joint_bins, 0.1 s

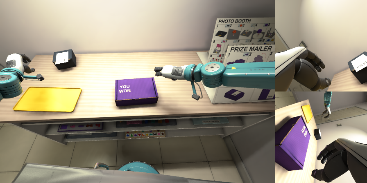R joints 101 44 -120 106 -14 -8 63, 557 -86 151, 60 20 -77, 6 95 29, 30, tips 15 25 125, 21 69 125, 4 69 125. L joints 25 81 -41 100 -18 -49 113, 550 581 174, 59 33 -74, -60 -45 -67, 30, tips 15 -25 124, 21 -69 125, 4 -70 125. Torso joints 278. Base. Head 5 54. Camera 152 6 563, 58 5 -81, 8 -100 0

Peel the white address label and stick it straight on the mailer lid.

128 128 128 128 128 128 128 79 128 128 128 128 128 128 128 128 128 128 128 128 128 128 128 128 80 128 128 128 128 128 128 128 128 128 128 128 128 121 128 128
